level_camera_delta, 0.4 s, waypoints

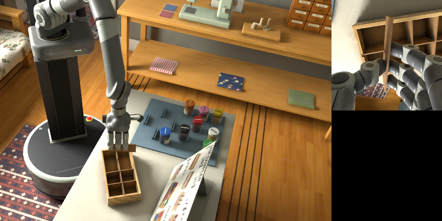R -106 1165 990, 1 99 -14, 5 -14 -99, 0, tips 0 -12 176, 30 10 177, 0 9 178, -30 8 178. Base. Camera 2087, 6 69 72, 100 -8 0

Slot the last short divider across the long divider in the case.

R484520481501479500500t500518491i500491496m500489495r500491496
